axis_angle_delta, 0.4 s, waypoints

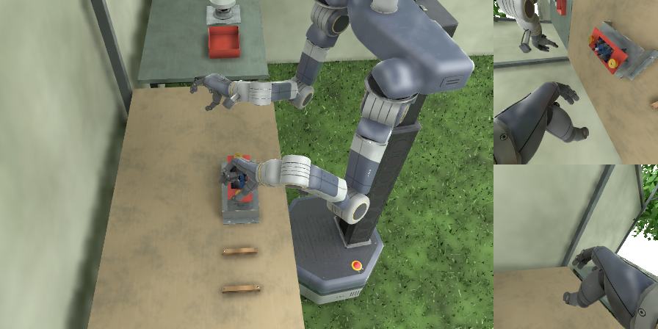R 524 -149 240, 53 -28 -80, 46 -70 55, 60, tips 15 10 124, 24 84 125, 7 84 125, -10 40 66, -21 39 59. L 502 259 261, 74 9 -66, -3 99 10, 60, tips 16 -10 125, 24 -84 126, 6 -85 125, -10 -40 66, -22 -39 60. Base. Camera 572 900 1154, -12 -62 -77, -98 20 -1

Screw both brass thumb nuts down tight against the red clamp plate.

right position: 2.9 -4.9 2.1; rotation: -0.16 -0.94 -0.30 12.9; index: 0.0 0.0 0.0; ring: 0.0 0.0 0.0; little: 0.1 0.0 0.0
left position: 0.1 0.0 0.0; rotation: 0.03 -0.90 0.43 0.4; gripper: 6.0; thumb: 0.0 0.0 0.0; index: 0.1 0.0 0.0; middle: 0.0 -0.1 0.0; ring: 0.0 0.0 0.0; little: 0.1 0.0 0.0
base: 0.0 0.0 0.0
